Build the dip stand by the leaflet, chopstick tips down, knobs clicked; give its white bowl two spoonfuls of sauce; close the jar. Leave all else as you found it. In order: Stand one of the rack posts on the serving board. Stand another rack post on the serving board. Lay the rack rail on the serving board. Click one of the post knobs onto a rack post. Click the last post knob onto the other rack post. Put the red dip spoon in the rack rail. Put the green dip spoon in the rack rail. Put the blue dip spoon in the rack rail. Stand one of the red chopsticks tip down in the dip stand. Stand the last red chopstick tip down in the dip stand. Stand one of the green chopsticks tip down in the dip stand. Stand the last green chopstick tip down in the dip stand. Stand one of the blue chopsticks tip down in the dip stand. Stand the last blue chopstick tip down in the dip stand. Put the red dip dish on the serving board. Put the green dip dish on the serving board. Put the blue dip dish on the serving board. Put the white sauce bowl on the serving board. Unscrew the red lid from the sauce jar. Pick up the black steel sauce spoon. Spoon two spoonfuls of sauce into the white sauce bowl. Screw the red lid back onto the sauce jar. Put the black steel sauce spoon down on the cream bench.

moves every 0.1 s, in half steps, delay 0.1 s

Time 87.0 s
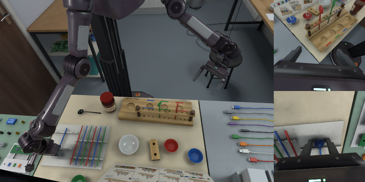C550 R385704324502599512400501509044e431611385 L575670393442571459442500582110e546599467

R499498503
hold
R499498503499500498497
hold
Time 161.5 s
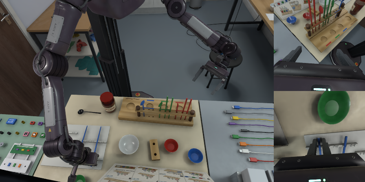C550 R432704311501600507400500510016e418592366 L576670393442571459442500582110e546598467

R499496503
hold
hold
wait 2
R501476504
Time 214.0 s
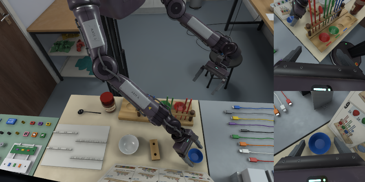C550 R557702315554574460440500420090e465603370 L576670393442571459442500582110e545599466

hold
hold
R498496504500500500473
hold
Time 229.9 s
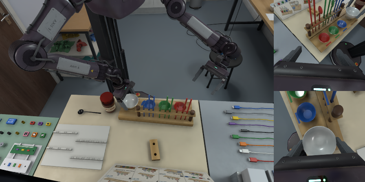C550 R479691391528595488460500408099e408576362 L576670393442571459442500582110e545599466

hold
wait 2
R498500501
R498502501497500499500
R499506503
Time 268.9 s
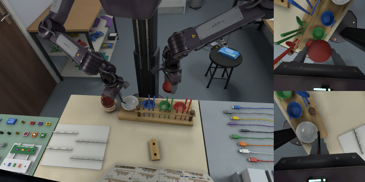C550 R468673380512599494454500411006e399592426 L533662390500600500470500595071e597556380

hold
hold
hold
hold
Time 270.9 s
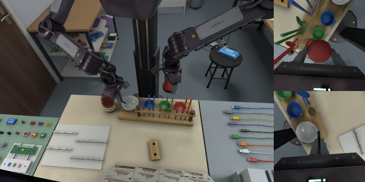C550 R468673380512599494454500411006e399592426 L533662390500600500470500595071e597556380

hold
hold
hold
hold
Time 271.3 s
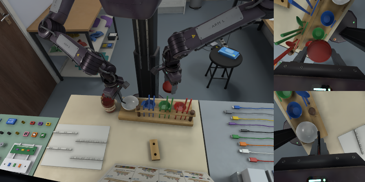C550 R468673380512599494454500411006e399592426 L533662390500600500470500595071e597556380

hold
hold
hold
hold
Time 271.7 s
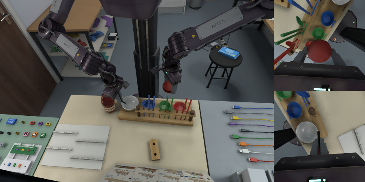C550 R468673380512599494454500411006e399592426 L533662390500600500470500595071e597556380

hold
hold
hold
hold
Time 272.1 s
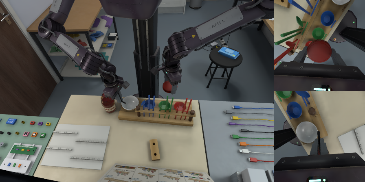C550 R468673380512599494454500411006e399592426 L533662390500600500470500595071e597556380

hold
hold
hold
hold
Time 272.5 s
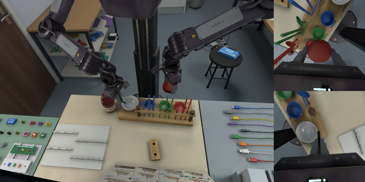C550 R468673380512599494454500411006e399592426 L533662390500600500470500595071e597556380

hold
hold
hold
hold
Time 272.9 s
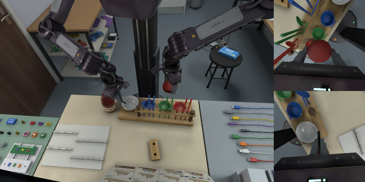C550 R468673380512599494454500411006e399592426 L533662390500600500470500595071e597556380

hold
hold
hold
hold
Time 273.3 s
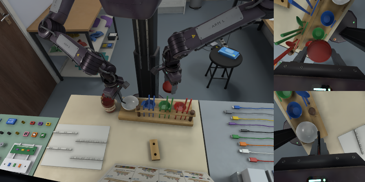C550 R468673380512599494454500411006e399592426 L533662390500600500470500595071e597556380

hold
hold
hold
hold
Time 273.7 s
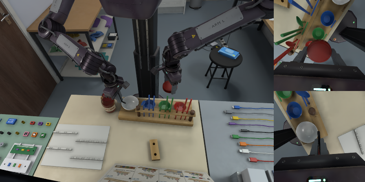C550 R468673380512599494454500411006e399592426 L533662390500600500470500595071e597556380

hold
hold
hold
hold
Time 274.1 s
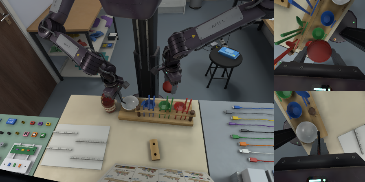C550 R468673380512599494454500411006e399592426 L533662390500600500470500595071e597556380

hold
hold
hold
hold
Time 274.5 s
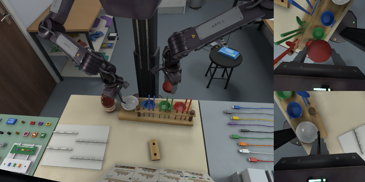C550 R468673380512599494454500411006e399592426 L533662390500600500470500595071e597556380

hold
hold
hold
hold
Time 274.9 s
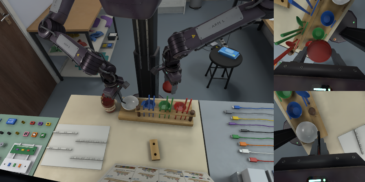C550 R468673380512599494454500411006e399592426 L533662390500600500470500595071e597556380

hold
hold
hold
hold
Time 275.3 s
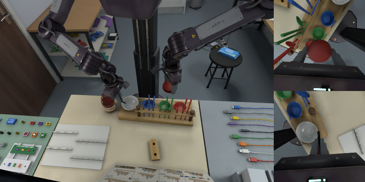C550 R468673380512599494454500411006e399592426 L533662390500600500470500595071e597556380

hold
hold
hold
hold
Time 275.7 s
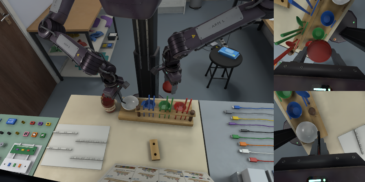C550 R468673380512599494454500411006e399592426 L533662390500600500470500595071e597556380

hold
hold
hold
hold
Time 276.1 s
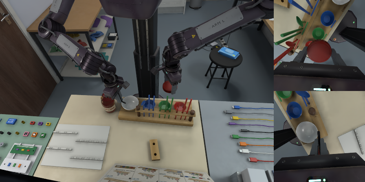C550 R468673380512599494454500411006e399592426 L533662390500600500470500595071e597556380

hold
hold
hold
hold
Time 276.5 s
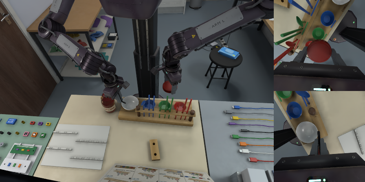C550 R468673380512599494454500411006e399592426 L533662390500600500470500595071e597556380

hold
hold
hold
hold
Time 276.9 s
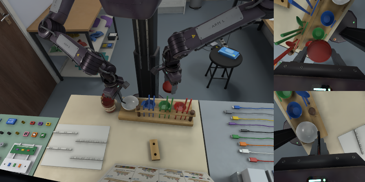C550 R468673380512599494454500411006e399592426 L533662390500600500470500595071e597556380

hold
hold
hold
R510494508501492502500
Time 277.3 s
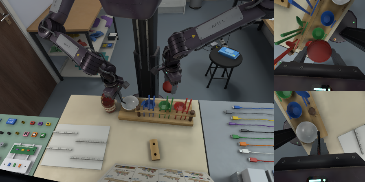C550 R468673380512599494454500411006e399592426 L533662390500600500470500595071e597556380

R524488515501484502500
R539486522500476500500e516486470
R551488526500470500500e520482465
R555492528500466500500e530484466
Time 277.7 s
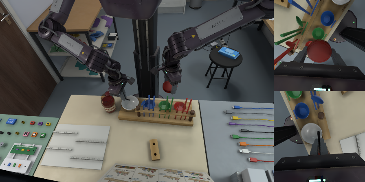C550 R474671383512599496467500406006e402591423 L533662390500600500470500595071e597556380

R559496531500464500500e535480462
R559500531500464500500e540486466
R557502532500464500500e546496475
R557506532500464500500
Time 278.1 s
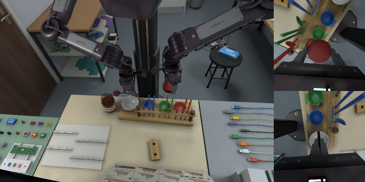C550 R487671389513599499494500400006e409588416 L533662390500600500470500595071e597556380

R554516531500466500500
R547536527499472498500
R535550520497480495500
R519542511488488489500e493524522
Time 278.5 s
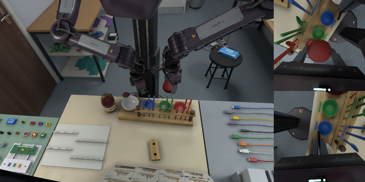C550 R499677395513599502518500402006e419590413 L533662390500600500470500595071e597556380

R511526505479494483500e459522532
R502514503473500477500e439512535
R498504501472504476500
R497496499473504474500
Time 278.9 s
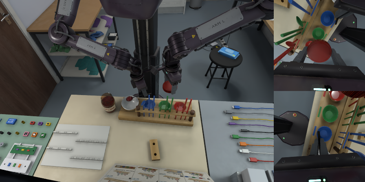C550 R501683396526596487520482404006e413594419 L532662390500600500470500595071e597556380

R499492498473506474500
R499490498472508473500
R497490499472508473500
R494488499472508473500
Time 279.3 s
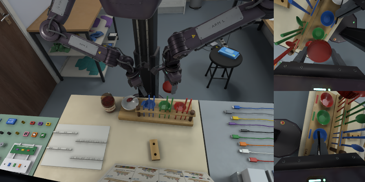C550 R501682395542585468511461409006e401593426 L533662390500600500470500595071e597556380

R494486499473510474500
R494486499473512474500
R494486499473514474500
R493488497475514476500e497532550
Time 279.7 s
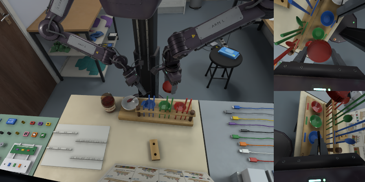C550 R500679395554568450495443418006e395595433 L533662390500600500470500595071e597556380

R493488500475514476500
R490486499475516476500
R490484499475516476500e517534547
R492486498475518476500
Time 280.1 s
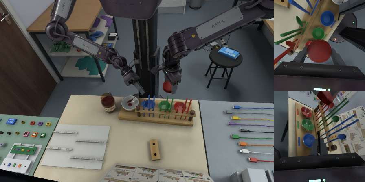C550 R499676394558546433475432431006e396602443 L533662390500600500470500595071e597556380

R490486499477518477500
R490484499477518477500
R490486499479520476500
R490486499480520477500
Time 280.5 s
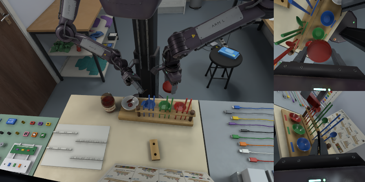C550 R497673393554523419454427449006e402609452 L533662390500600500470500595071e597556380

R490486499480522477500
R489486498481522479500
R490488499485518481500e550524543
R491492501488514486500e538516539
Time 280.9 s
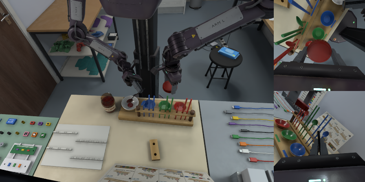C550 R495671392543503410436431467006e413616461 L533662390500600500470500595071e597556380

R492496503492508491500e527510526
R494496502497504495500
R498498501
hold
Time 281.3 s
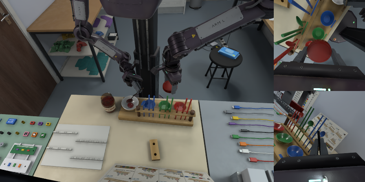C550 R494670392537496407430434474006e419618467 L533662390500600500470500595071e597556380

hold
hold
hold
hold
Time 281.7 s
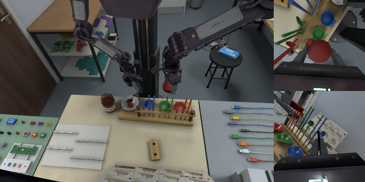C550 R494670392537497407430434474006e419618467 L533662390500600500470500595071e597556380

hold
hold
R498478504
R496460501503500501500
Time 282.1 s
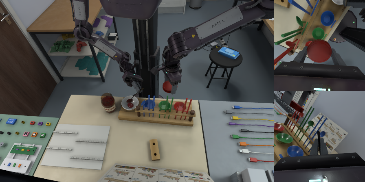C550 R494669392537497407430434474006e419618467 L533662390500600500470500595071e597556380

R487456494514498503500
R479458490524494503500
R475460488530492506500
R473464489533492507500
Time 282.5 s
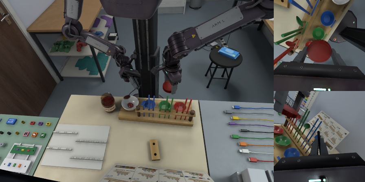C550 R491660390540510409432436464006e405613464 L533662390500600500470500595071e597556380

R473468489535492506500e425446478
R473474489537492505500
R473480489537492505500
R472486490535492506500
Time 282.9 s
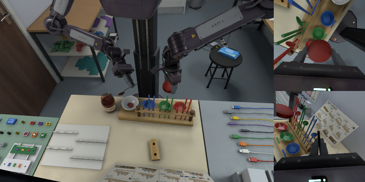C550 R485654387544536418438446443006e389602460 L533662390500600500470500595071e597556380

R472490490535492506500
R473494492536492507500
R473498492536492507500
R473502492537492505500
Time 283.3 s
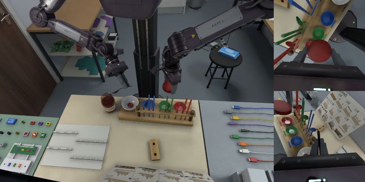C550 R479652385546559433444461427006e378590457 L532662390500600500470500595071e597556380

R471508493537492505500
R470512494538490506500e493464454
R470518494538490506500e503472447
R471524493538492506500e510480446
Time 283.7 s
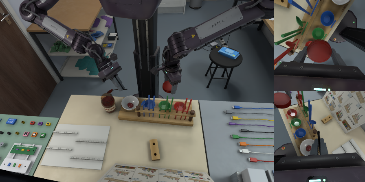C550 R472654383546576454450480416005e374581451 L532662390500600500470500595071e597556380

R474526493536494507500
R478526496530494506500
R486528500519496504500
R492528503508498502500
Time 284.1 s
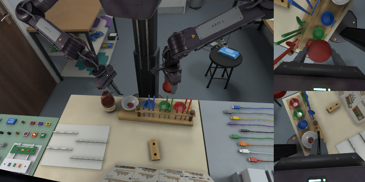C550 R467659381544586474454497411005e377578440 L533662390500600500470500595071e597556380

R498518504
R501504504
hold
hold
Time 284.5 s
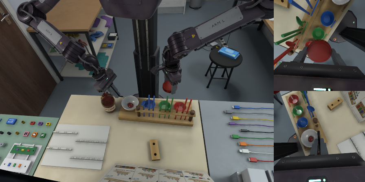C550 R466663381544587478455500411005e378579439 L533662390500600500470500595071e597556380

hold
hold
hold
hold
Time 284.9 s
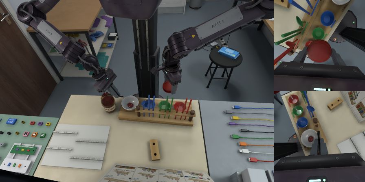C550 R466663381544587478455500411005e378579439 L533662390500600500470500595071e597556380

hold
R497500502498500494500
R495502503496500486500
R489502505490500478500
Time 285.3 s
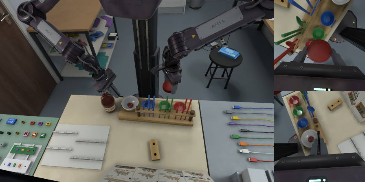C550 R466663381547586477455501411005e378579440 L533662390500600500470500595071e597556380

R486500507487500473500
R485498510483500471500
R487498509482500469500
R487502509485500469500
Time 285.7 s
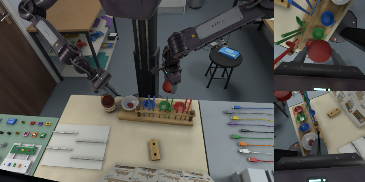C550 R463664382563572469455501411005e374580451 L532662390500600500470500595071e597556380

R486506507487500473500
R484516508487500477500
R483526511490500481500
R483530511491500482500
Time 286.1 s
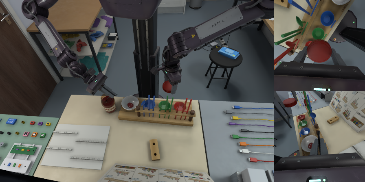C550 R460667384575555463456501410005e373582459 L532662390500600500470500595071e597556380

R485530510492500484500
R491524508496502493500
R496516505501502504500
R499508503505500511500
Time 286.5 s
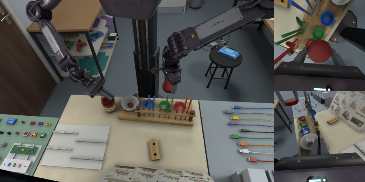C550 R457672385579547461455501411005e375586461 L532662390500600500470500595071e597556380

R506502498510500515500e497488481
R524498489522500536500
R541492482533498560500
R543496481534498569500
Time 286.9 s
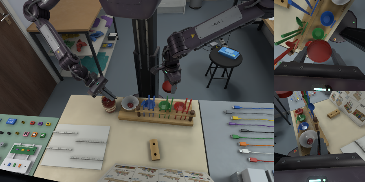C550 R460673384567566468455502411006e374583457 L532662390501600500470500595071e597556380

R535508484530500564500
R526514488529500558500e578502371
R516512494527500554500
R506500498520500544500
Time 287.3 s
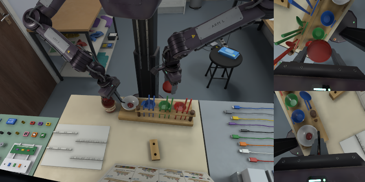C550 R467675380529595487455502411006e385583432 L533662390500600500470500595071e597556380

R501488502514500529500
R497486502507500514500
R496494505
hold
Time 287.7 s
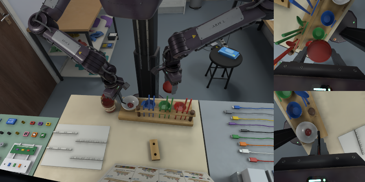C550 R468673380512599495454501411005e398582419 L533662390500600500470500595071e597556380

hold
hold
R501498502
hold
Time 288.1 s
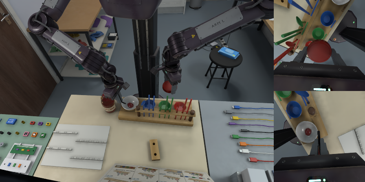C550 R468674380512599495454501411005e398582418 L533662390500600500470500595071e597556380

hold
hold
hold
hold
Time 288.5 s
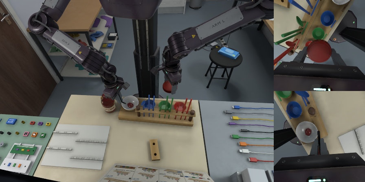C550 R468673380512599495454501411005e398582418 L533662390500600500470500595071e597556380

hold
hold
hold
hold
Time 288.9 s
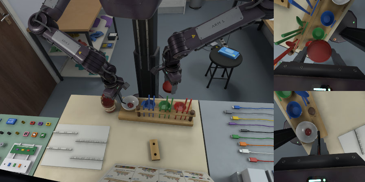C550 R468673380512599495454501411005e398582418 L533662390500600500470500595071e597556380

hold
hold
hold
hold
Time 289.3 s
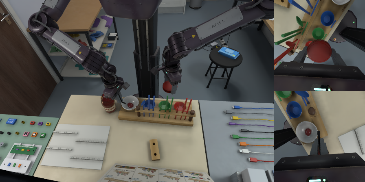C550 R468673380512599495454501411005e398582418 L533662390500600500470500595071e597556380

hold
hold
R514486507500494500500
R531474511500490500500
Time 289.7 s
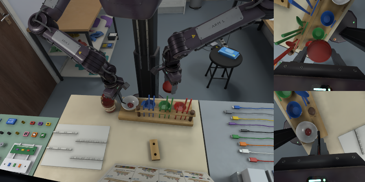C550 R468673380511599495455501411005e398582418 L533662390500600500470500595071e597556380

R549470513500486500500
R562474517500482500500
R568486520500480500500
R568504520500478500500
